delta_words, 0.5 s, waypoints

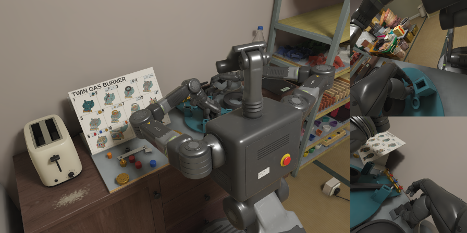R 194 739 1268, -48 86 16, -82 -51 26, 48, tips 15 15 124, 23 79 126, 6 78 125, -10 40 66, -21 39 60. L 144 796 1040, 1 100 0, -99 1 13, 0, tips 15 -37 125, 16 -58 126, 6 -43 74, -10 -40 66, -21 -39 60. Base. Camera 847, -3 59 81, 100 5 0

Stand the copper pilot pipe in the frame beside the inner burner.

R right 0 open 1t500500500i500500500m500501500r500500500l501500500 L right 2 up 3 near 1 ccw 1t501487496i502513495m500500497r500500497l501500497 B500500500
